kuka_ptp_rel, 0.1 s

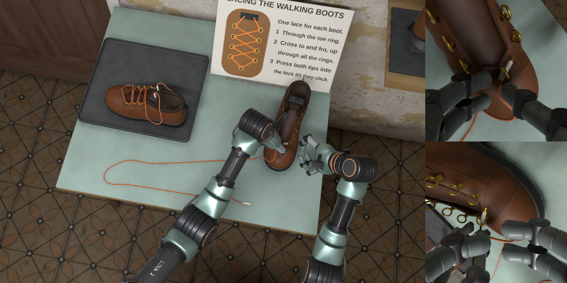R joints 56 -2 72 34 -103 156, 694 -85 878, 30 58 -76, -65 -46 -60, 8, tips 0 -13 129, 12 12 131, -12 12 130. L joints 67 -18 51 6 -99 74, 707 -6 857, 25 -31 -92, -57 -81 12, 8, tips 0 13 145, 12 -13 147, -12 -12 146. Torso joints 491. Base. Camera 168 34 2144, 35 11 -93, 32 -95 1

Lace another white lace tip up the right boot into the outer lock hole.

R: PTP_REL {A1 0.41, A2 -0.50, A3 -0.68, A4 -1.18, A5 -0.14, A6 -0.29}
R: GRIP(7.9)
L: PTP_REL {A1 0.74, A2 1.30, A3 -0.47, A4 2.95, A5 -0.62, A6 0.51}
L: GRIP(20.2)
L: SET_thumb({thumb_x 0.0, thumb_y 6.5, thumb_z 0.0})
L: SET_index({index_x 0.0, index_y -6.0, index_z 0.0})
L: SET_middle({middle_x 0.0, middle_y -6.4, middle_z 0.0})
